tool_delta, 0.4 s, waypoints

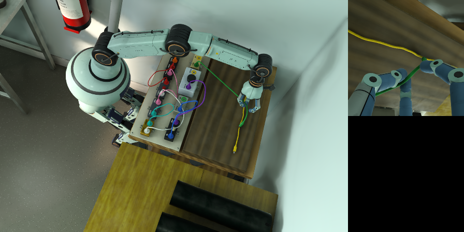R 430 1269 668, -2 98 -19, -39 -19 -90, 15, tips 0 -7 146, 29 17 146, -6 3 145. Base. Camera 2196, 7 90 43, 100 -8 0

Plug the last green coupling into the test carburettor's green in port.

R542522517490528503485t500503499i500500501m504498498 B500500500
